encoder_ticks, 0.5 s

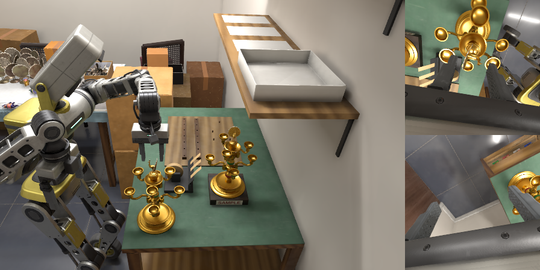R joints 156 73 -115 118 -54 115 -131, 280 -319 348, 0 0 -100, 0 100 0, 110. L joints 114 -9 -86 55 -70 103 -9, 442 -94 316, 0 0 -100, -97 -24 0, 48. Torso joints 429. Base. Camera 735 -818 966, -14 80 -58, 98 21 5
3824,2880,741,3392,1430,3358,558,110,3348,1945,1065,2671,1251,3219,1942,48,429,0,0,2048

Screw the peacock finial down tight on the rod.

3825,2881,741,3393,1430,3358,558,110,3273,1977,1024,2775,1212,3137,1989,48,429,0,0,2048
